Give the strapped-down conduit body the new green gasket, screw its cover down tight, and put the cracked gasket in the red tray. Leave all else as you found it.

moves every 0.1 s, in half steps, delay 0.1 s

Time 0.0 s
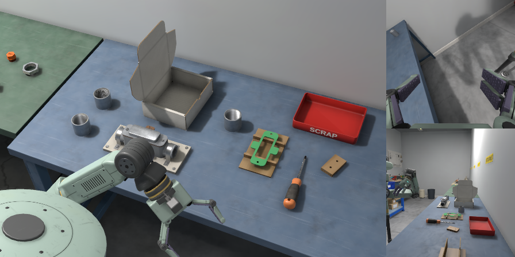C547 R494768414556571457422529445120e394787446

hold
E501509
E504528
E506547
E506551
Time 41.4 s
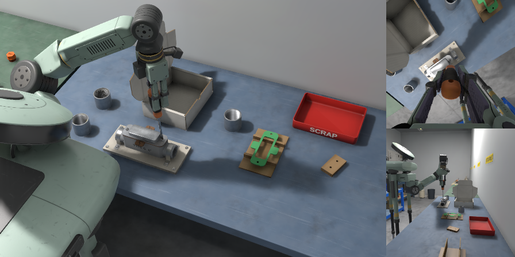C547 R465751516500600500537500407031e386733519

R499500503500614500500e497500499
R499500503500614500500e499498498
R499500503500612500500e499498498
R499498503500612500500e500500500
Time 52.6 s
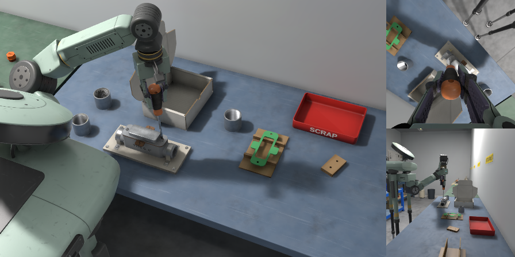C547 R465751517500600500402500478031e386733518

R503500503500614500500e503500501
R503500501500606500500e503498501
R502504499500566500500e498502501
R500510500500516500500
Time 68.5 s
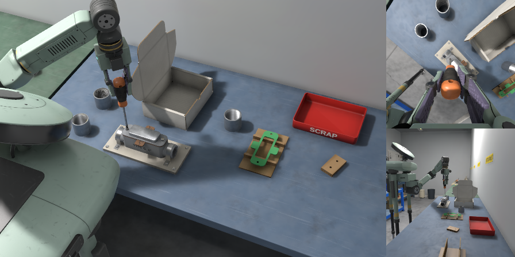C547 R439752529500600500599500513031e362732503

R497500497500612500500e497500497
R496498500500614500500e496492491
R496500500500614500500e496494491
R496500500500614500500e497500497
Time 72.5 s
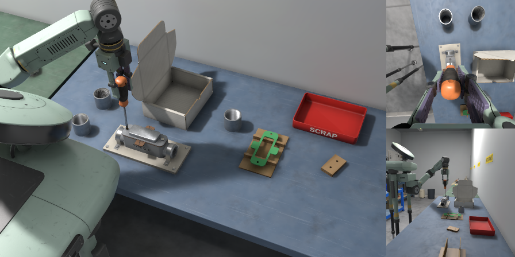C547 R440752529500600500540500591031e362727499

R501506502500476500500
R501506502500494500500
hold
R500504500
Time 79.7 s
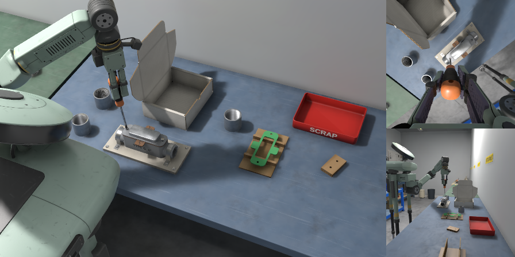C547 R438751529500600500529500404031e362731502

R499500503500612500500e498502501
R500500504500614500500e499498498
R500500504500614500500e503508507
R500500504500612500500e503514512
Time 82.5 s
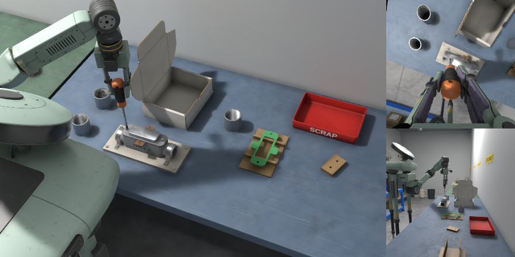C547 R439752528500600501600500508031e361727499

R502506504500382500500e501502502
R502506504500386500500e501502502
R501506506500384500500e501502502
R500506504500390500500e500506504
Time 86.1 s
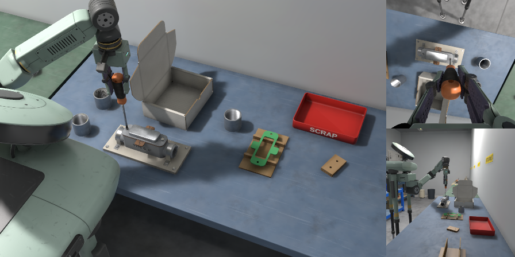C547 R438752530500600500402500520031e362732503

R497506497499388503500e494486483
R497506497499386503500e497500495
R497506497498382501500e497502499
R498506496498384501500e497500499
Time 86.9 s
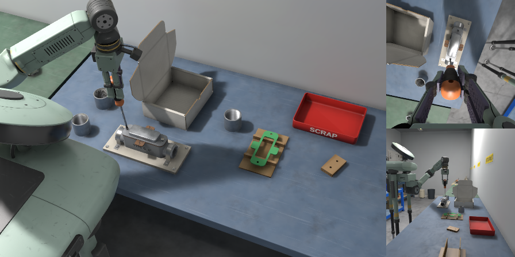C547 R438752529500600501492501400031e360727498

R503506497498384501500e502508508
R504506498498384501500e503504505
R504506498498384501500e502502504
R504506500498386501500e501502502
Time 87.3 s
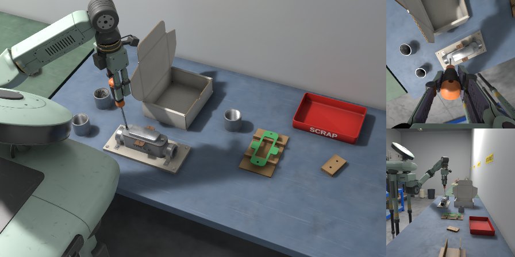C547 R438752528500600501571500429031e361728499

R504506500498384501500e501500502
R504506500498386501500e501500502
R503506503500384500500e501502502
R503506503500384500500e501502502
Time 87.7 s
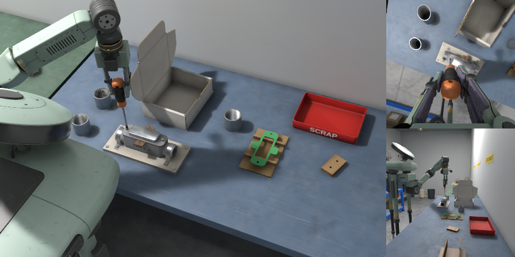C547 R439752528500600500600500508031e362727499

R502506504500384500500e501502502
R502506504500386500500e499504503
R501506506500382500500e500504504
R501506506498392501500e500504504
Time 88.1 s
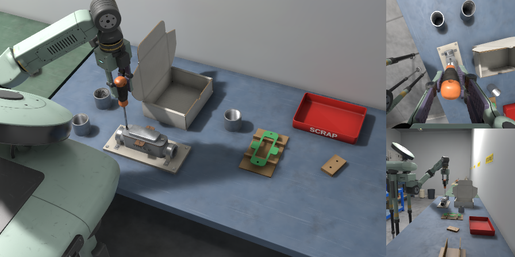C547 R440752529500600501558500581031e362727499

R500506504500434500500e500506504
R500506500500476500500
R500506500500494500500
hold
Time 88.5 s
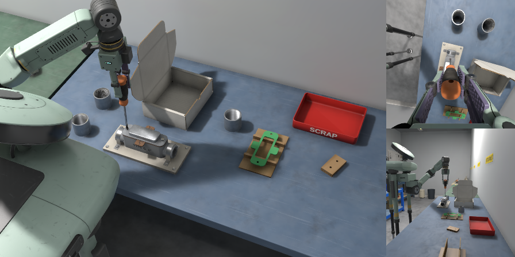C547 R440752529500600500522500598031e362727500

hold
R501500502
R500496500500506500500
R499496498500546500500
R498496496500590500500e505528524
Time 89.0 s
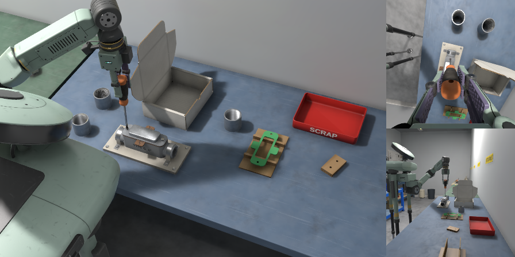C547 R440751530500600500524500597031e362727500

R501500497500608500500e502512510
R500500496500612500500e500500500
R498498496500612500500e497500499
R497498497499614498500e497502499
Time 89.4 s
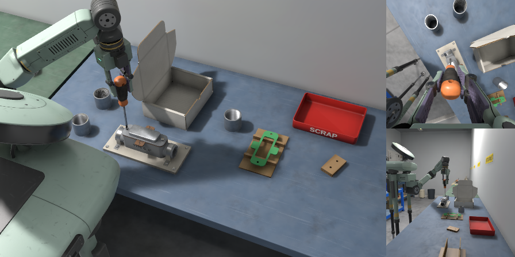C547 R439751529500600500584500554031e363731503

R497500497499616498500e496504500
R497500499500612500500e496506502
R496500500500614500500e500514509
R496500500500614500500e499512507
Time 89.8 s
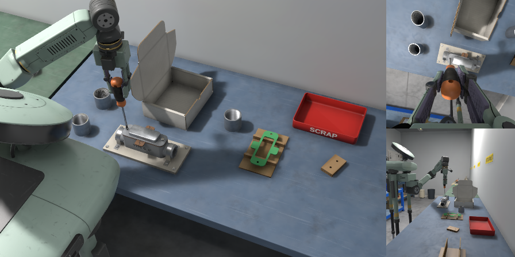C547 R439751528500600500596500471031e362732503

R496500502500614500500e497502499
R496500502500614500500e497500497
R497500503500612500500e497500497
R497500503500612500500e499500498
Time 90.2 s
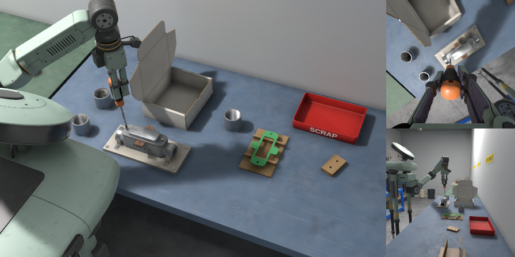C547 R438751528500600500539500408031e362733504

R497500503500614500500e499500498
R499498503500614500500e500498500
R500500504500614500500e500498500
R502500504500616500500e503498501
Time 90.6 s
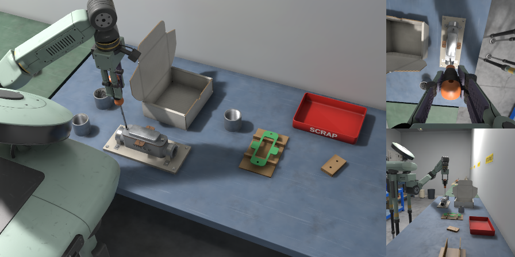C547 R437751529500600500457500410031e362733504

R502500504500616500500e503500501
R503500503500614500500e503500503
R503500503500614500500e503500503
R503500503500604500500e503498501
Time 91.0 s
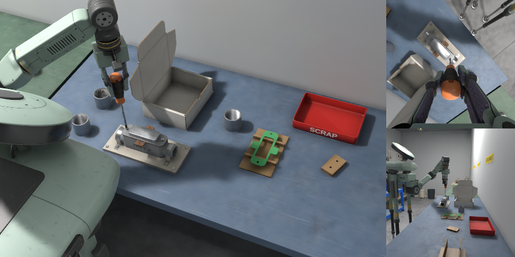C547 R438751530500600500403500476031e363733504

R503504501500566500500e497494495
R500508500500514500500e493486485
R497506499500456500500e488470468
R497506497501410502500e490470469
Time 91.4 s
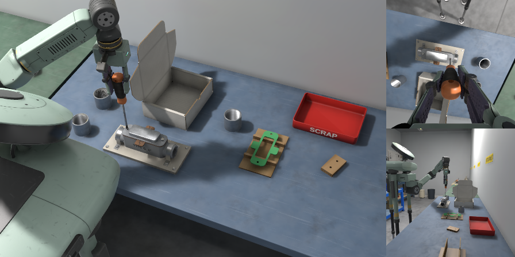C547 R438752530500600500403500524031e362732503

R497506497499390503500e494486483
R497506497498384501500e497498495
R497506497498384501500e497502499
R498506496498382501500e497500499
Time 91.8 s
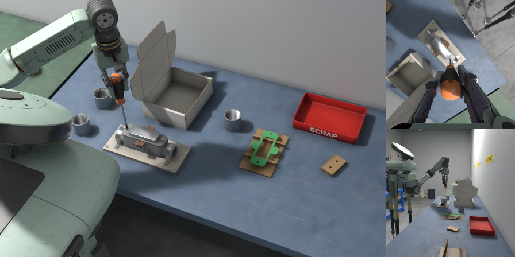C547 R438752530500600501413501452031e361727498

R500506496498382501500e500500500
R500506496498386501500e500506504
R501506497498386501500e502510508
R501506497498384501500e503506505
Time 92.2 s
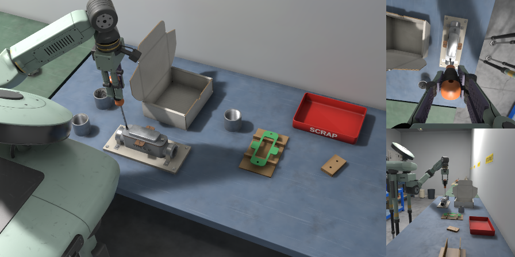C547 R438752529500600501481501402031e360727498

R503506497498382501500e501502502
R503506497498384501500e501500502
R504506498498386501500e501500502
R504506500498384501500e501500502
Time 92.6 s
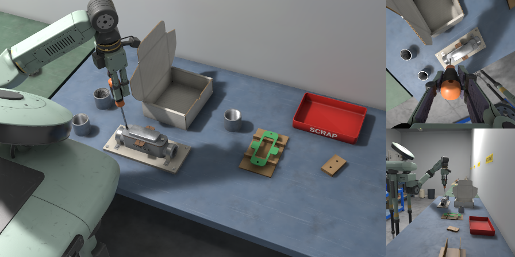C547 R438752528500600501562500422031e361728499

R504506500498384501500e503500503
R504506500498384501500e502502504
R503506503498384501500e501502502
R503506503500384500500e501500502
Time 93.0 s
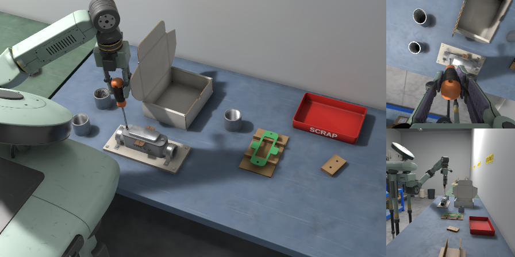C547 R439752528500600500600500508031e362727499

R503506503500384500500e501500502
R502506504500384500500e501502502
R501506506500386500500e499504503
R500506504500390500500e500506504
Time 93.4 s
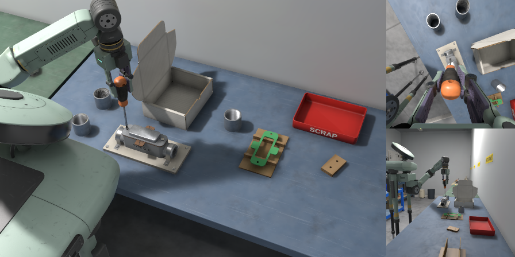C547 R440752529500600500567500574031e362727499

R500506504500430500500
R499506503500476500500
R500506500500494500500e500506504
R500506500
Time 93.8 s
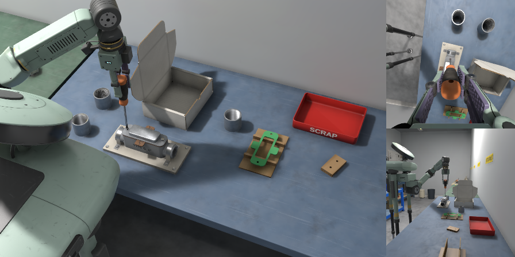C547 R440752530500600500522500598031e362727499

hold
hold
R500500500
R500496500500508500500
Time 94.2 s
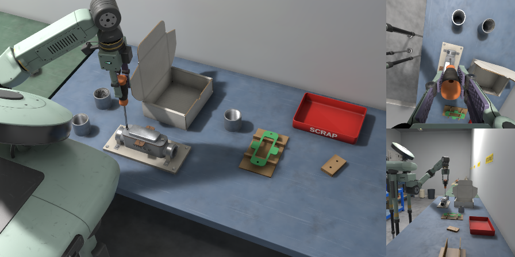C547 R440752530500600500521500598031e362727500

R500494500500548500500
R501496497500590500500e505526524
R500500496500610500500e502512510
R497500495500612500500e497500499
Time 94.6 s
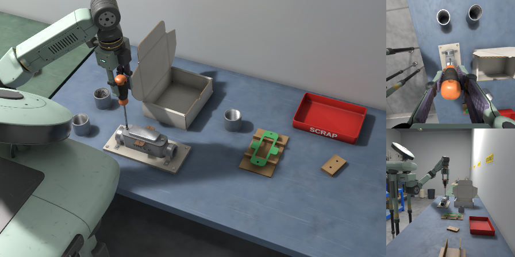C547 R440751529500600500563500578031e363731503

R498500496500612500500e497500497
R499500498500612500500e497502499
R497500499500614500500e498504501
R497498497499612498500e496506502
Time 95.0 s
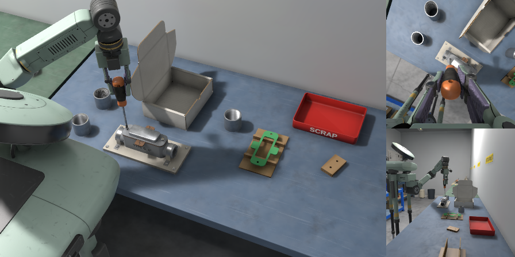C547 R439751529500600500600500502031e363731503

R495500498499612498500e499514507
R496500500500614500500e499512507
R496500502500612500500e498502501
R496500502500614500500e499498498
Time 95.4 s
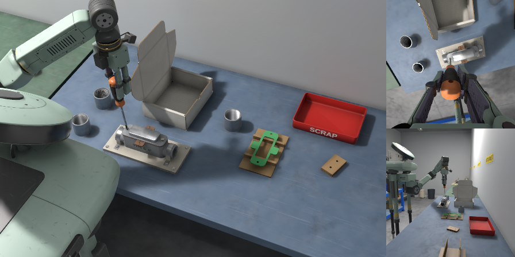C547 R438751528500600500567500426031e362733504

R497500503500614500500e499500498
R497500503500612500500e499500498
R497500503500614500500e499498498
R499500503500614500500e499498498
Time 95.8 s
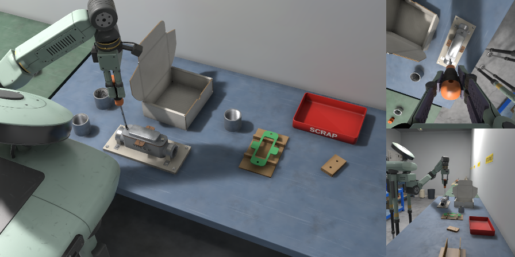C547 R438751529500600500487500401031e362733504

R500500504500612500500e501500502
R500500504500612500500e501500502
R502500504500616500500e503498501
R503500503500616500500e503498501
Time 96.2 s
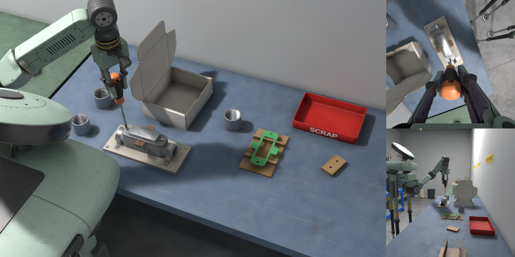C547 R438751530500600500410500455031e362733504

R503500503500614500500e503500503
R503500503500606500500e503498501
R503504501500566500500e497494495
R500508500500516500500e493488485
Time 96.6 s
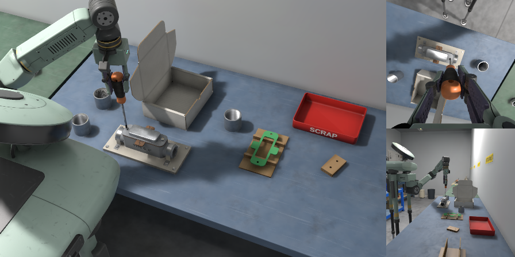C547 R438751530500600500402500522031e363733504

R497508499500454500500e489468467
R497506497501406502500e491470471
R497506497499388503500e495490489
R497506497498382501500e497502499
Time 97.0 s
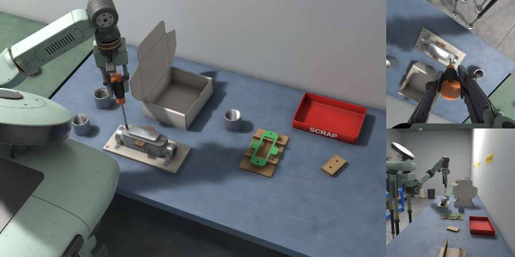C547 R438752530500600501402501479031e361728499

R497506497498382501500e497504499
R498506496498380501500e499500498
R500506496498380501500e499498498
R500506496498382501500e500500500
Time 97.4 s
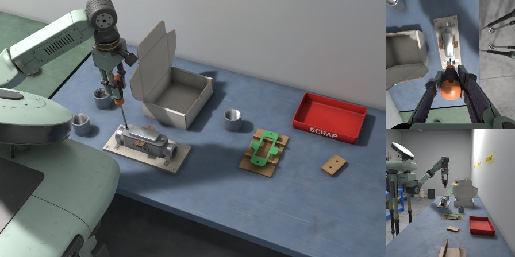C547 R437752529500600501454501411031e360728498

R503506497498380501500e503506505
R503506497498382501500e503506505
R504506498498382501500e501502502
R504506498498380501500e500498500
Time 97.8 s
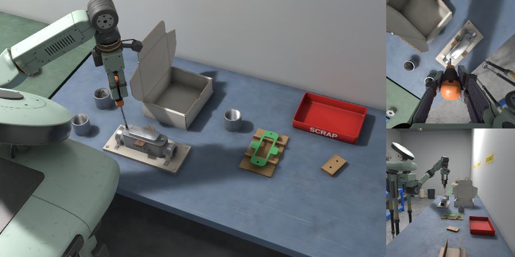C547 R438752529500600501540501408031e361728499

R504506498498380501500e500498500
R504506498498380501500e500504504
R504506500500380500500e501508506
R505506502498382501500e503504505
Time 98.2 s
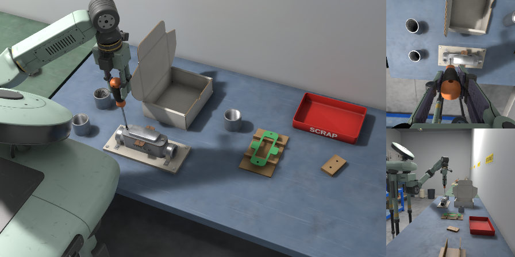C547 R439751528500600500596500473031e361727499

R504506505498378501500e501502502
R502506504500382500500e500500500
R502506504500380500500e497500499
R502506504500380500500e500500500
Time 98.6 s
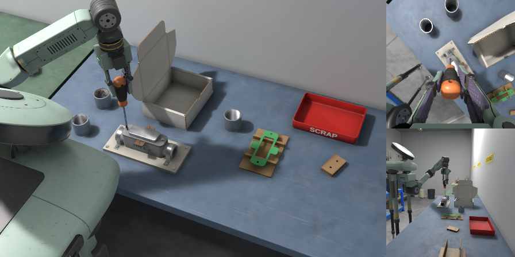C547 R439751529500600500581500559031e362727499

R500506504500382500500e500502500
R500506504500388500500e499504503
R500506504500430500500e500506504
R499506503500472500500
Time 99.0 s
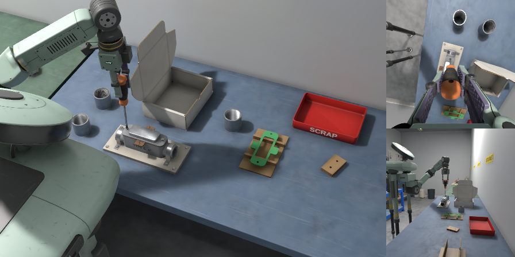C547 R439751530500600500513500599031e362727499

hold
hold
R500482500
R504460498e516492510
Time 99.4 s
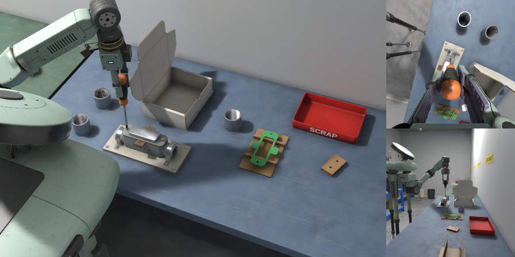C547 R439751530500600500508500600031e362727499

R521446488504504500500e528484513
R540450477509510500500e534472506
R563458464516516501500e543462502
R583468455520520500500e552462507
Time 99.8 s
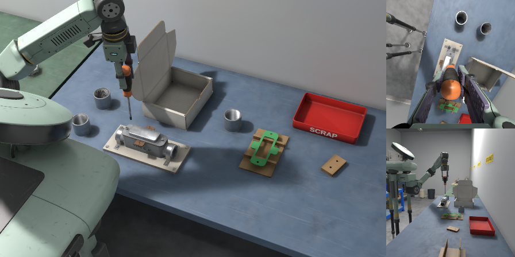C547 R446740526500600505513495599031e367723501

R590476452520524500500e562478524
R593480453518528501500e577494542
R598486455518532501500e591500549
R598492455516536501500e598502545
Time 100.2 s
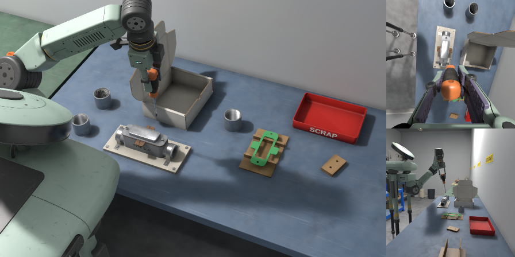C547 R468735515502598521535479591031e387717508

R598496455517538503500e603504538
R598502459518538505500e604504529
R597508462518538505500e600504520
R601514462518542505500e601506513
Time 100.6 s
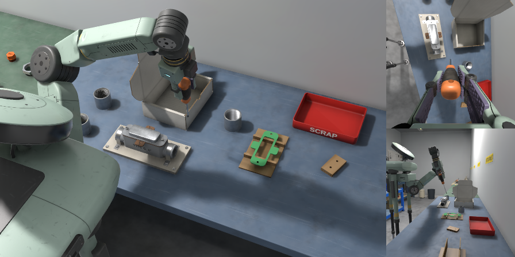C547 R487735506506595531557471577031e404717514

R600518463519542507500e597506504
R598522464521542508500e596506498
R594530465521540508500e586506491
R594538465522542510500e584512490
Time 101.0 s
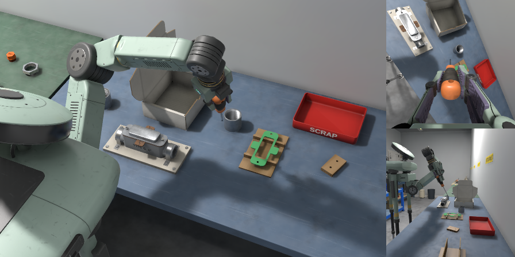C547 R509739498511590543580466550031e427718515

R591546469522542510500e582522491
R588554471524540509500e572520489
R582564473527540510500e561516485
R576570474527540510500
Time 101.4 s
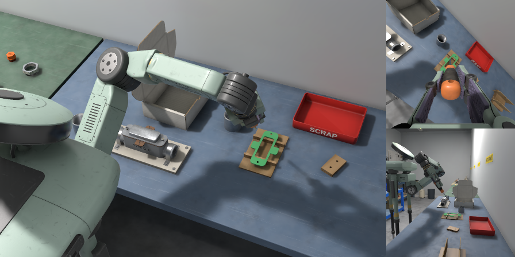C547 R531752490520581555594468513031e449722510

R571576476528538509500
R568578480528536509500e557536494
R568580480528538509500e563552498
R566580481527536510500e554544493
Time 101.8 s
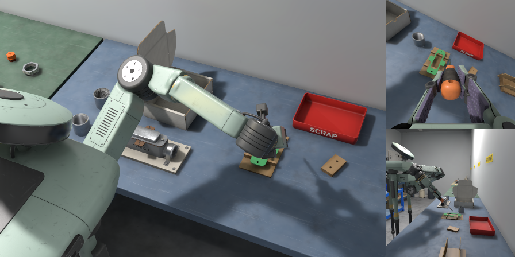C547 R545766485530571563595474484031e459726508

R549570486520526506500
R531562490513518505500
R514558491508510503500
R502556490
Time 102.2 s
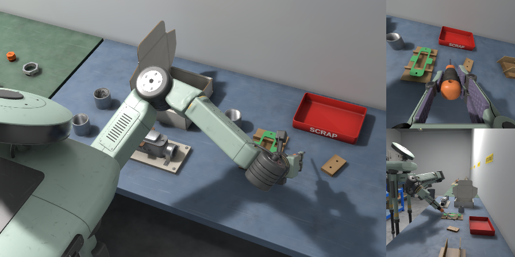C547 R555781481538564567592483464031e468733506

R499552483
R497550475
R498554477
R500554480
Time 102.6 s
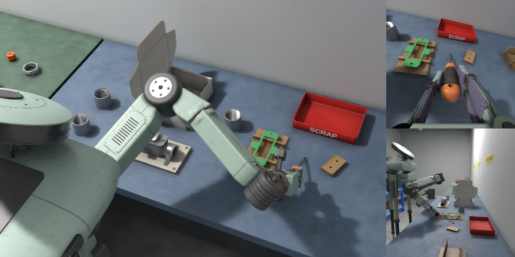C547 R555793476539562568591483463031e474739504

R502546486
R501536488
R501530493
R502528495496502502500
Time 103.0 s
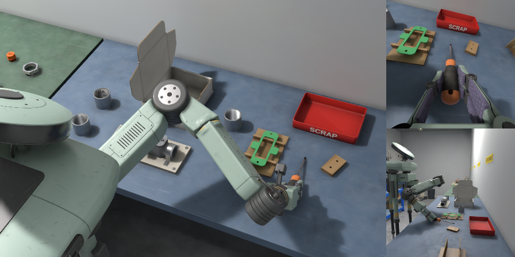C547 R555801474539562568591483463031e477743503

R503516497
R501506497
hold
hold
R500500500500500500519
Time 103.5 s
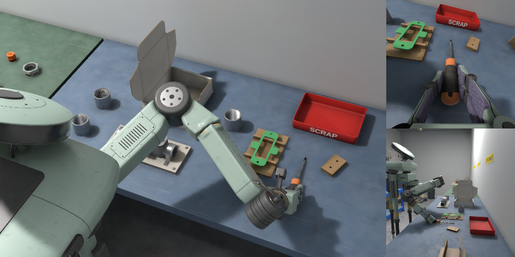C547 R555804473539563567591483463031e478745503

hold
hold
hold
hold
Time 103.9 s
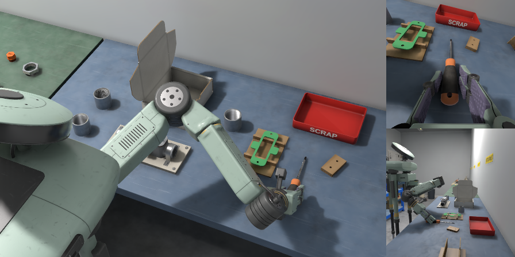C547 R555804473539563567591483463042e478745503

hold
hold
hold
R500478500
R498454501500500500506
